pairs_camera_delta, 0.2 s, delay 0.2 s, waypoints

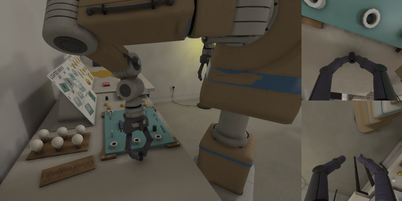R 335 -144 996, -1 92 39, -78 23 -58, 29, tips 0 -23 146, 0 23 147. L -36 189 548, 11 97 23, 81 -22 54, 11, tips 0 15 146, 0 -13 146. Base. Camera 425, 1 -92 -39

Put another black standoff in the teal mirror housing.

R: position x=+0 y=-1 z=+0 rotation rx=+0.1 ry=-0.6 rz=-0.1 grip=-1 thumb thumb_x=+0 thumb_y=+0 thumb_z=+0 index index_x=+0 index_y=+0 index_z=+0 | L: position x=-11 y=-39 z=-4 rotation rx=-0.1 ry=-5.3 rz=-2.8 grip=-11 thumb thumb_x=+0 thumb_y=-13 thumb_z=-5 index index_x=+0 index_y=+19 index_z=-9 | base forward=+0 left=+0 turn_left=-0.1
